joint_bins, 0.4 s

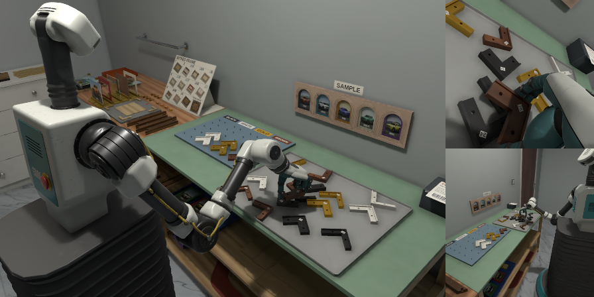R joints 26 13 102 -4 -88 25, 546 -344 61, 2 -1 -100, 90 -45 2, 69, tips 16 5 125, 24 89 126, 6 89 125, -10 42 56, -22 41 51. Torso joints 268. Base. Camera -292 -822 754, 64 60 -47, 66 -75 -6

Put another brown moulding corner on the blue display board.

156 94 95 127 143 74 143 128 128 128 128 128 128 128 128 128 128 128 128 128 128 128 128 128 128 128
